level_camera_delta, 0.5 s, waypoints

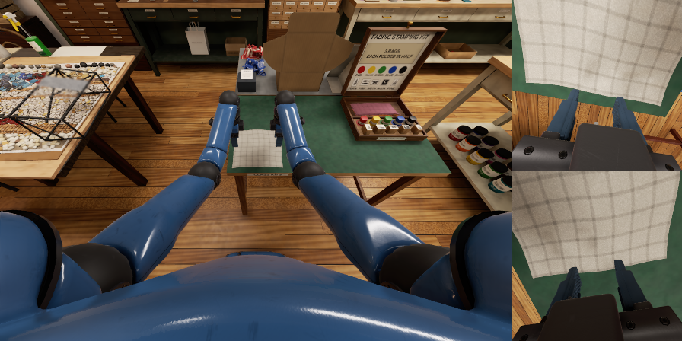R 111 639 580, -1 100 0, -2 0 100, 50. L -101 639 576, 0 100 0, 2 0 -100, 50. Base. Head 0 58. Camera 1498, 0 85 53, 100 0 0

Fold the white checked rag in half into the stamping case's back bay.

R505545497500501500500 L504545497500500500500 B500500500 E501500
